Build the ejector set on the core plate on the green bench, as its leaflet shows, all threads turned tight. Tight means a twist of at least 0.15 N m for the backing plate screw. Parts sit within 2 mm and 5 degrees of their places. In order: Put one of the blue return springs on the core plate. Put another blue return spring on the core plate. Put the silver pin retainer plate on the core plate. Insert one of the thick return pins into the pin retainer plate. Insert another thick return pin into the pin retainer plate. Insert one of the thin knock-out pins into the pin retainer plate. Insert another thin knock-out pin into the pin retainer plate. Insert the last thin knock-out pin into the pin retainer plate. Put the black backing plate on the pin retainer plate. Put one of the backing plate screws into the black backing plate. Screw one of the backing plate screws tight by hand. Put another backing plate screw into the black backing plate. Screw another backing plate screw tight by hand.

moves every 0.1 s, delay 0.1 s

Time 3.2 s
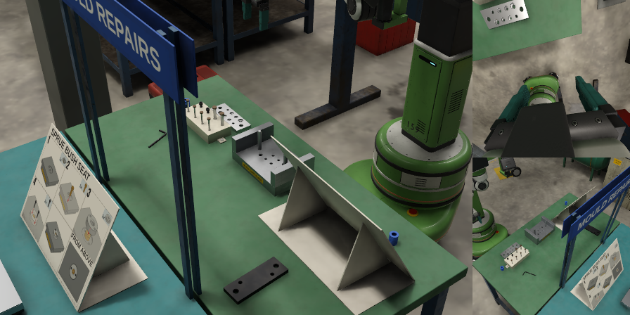C537 R506748759500600500448500585094e561700825

hold
B503502500
B510508500
B519515500
B527520500
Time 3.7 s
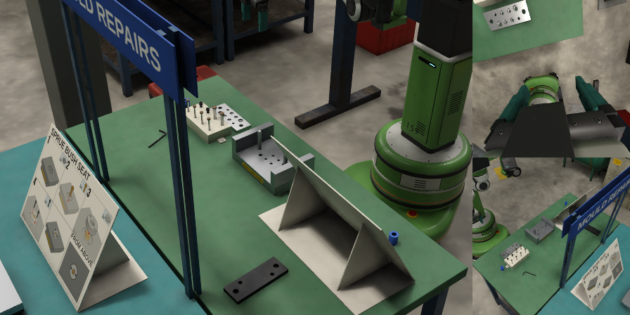C537 R505748756500600500448500585094e560700822

B531524500
B533526500
B533525500
B529522500
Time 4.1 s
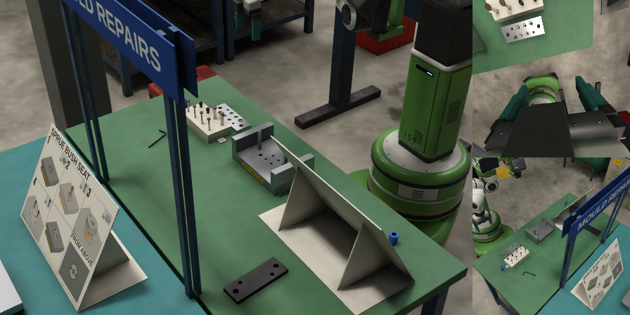C537 R499748739500600500448500585094e554700807

B522517500
B513510500
hold
hold
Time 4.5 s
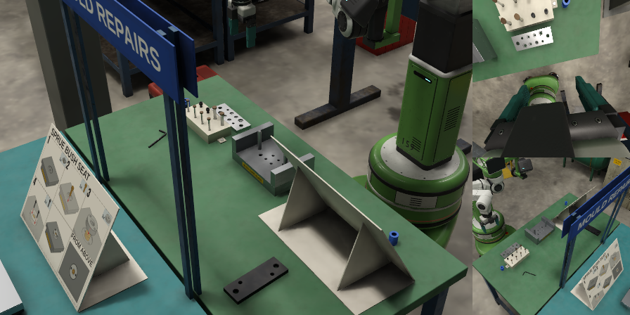C537 R495748730500600500448500585094e550700795

hold
hold
hold
R493506499500497500460
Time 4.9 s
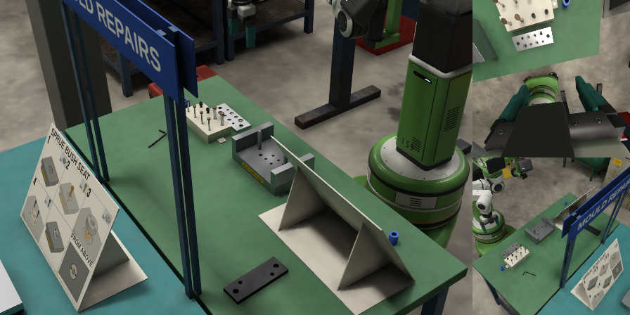C537 R495748730500600500448500585094e550700795

R484513498500493500460
R473522497500487500460
R464529496500483500500
R459534495500481500500e470526487
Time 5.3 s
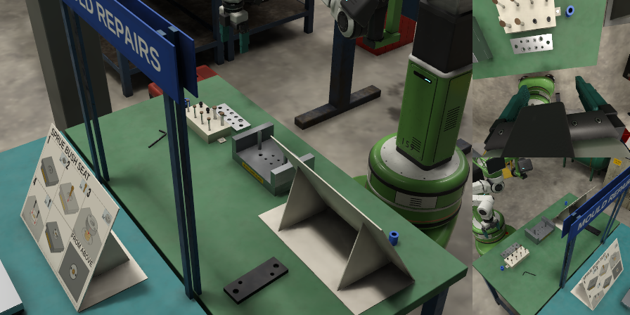C537 R486755729500600500436500577094e544705794

R457535495500480501460e471525485
R457535495500479501462e471523482
R457536495500480501500e473523481
R457536495500480501500e474522480
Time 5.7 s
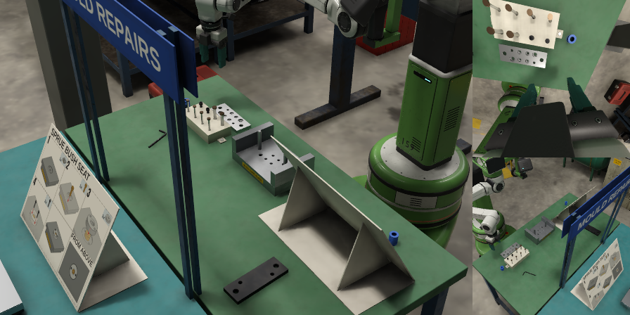C537 R468770727501600500416501555058e531716787

R457535495500480502500
R458533495500481502500
R462532495500482501500
R473528497500487501500
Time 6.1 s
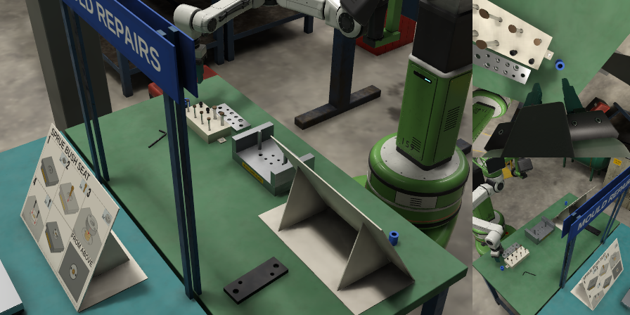C537 R450785725501600500404501529043e520725778

R484523498500492501500
R493516499
R497510499e498502498
R499505500
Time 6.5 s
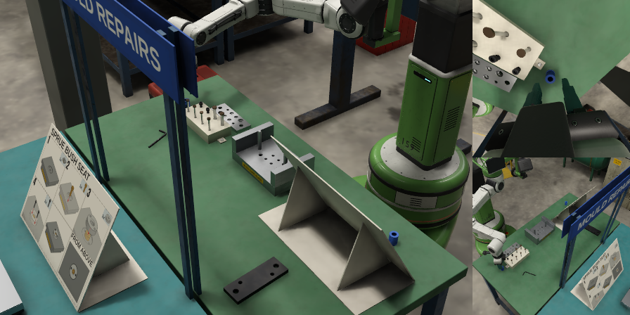C537 R444794724501600500402501519043e516731772

hold
hold
hold
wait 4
R502507500
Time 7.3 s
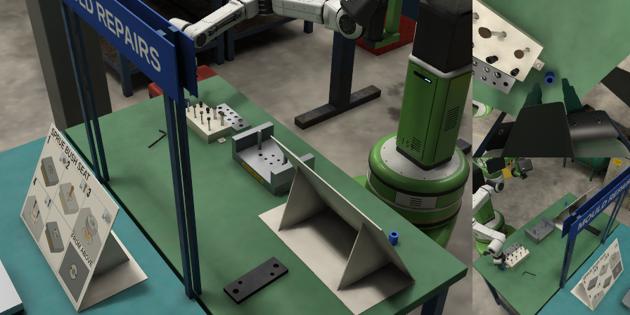C537 R444795724500600500402500519043e515731772

R503514500
R503519500
R501521500500500500460
R501518501500500500460
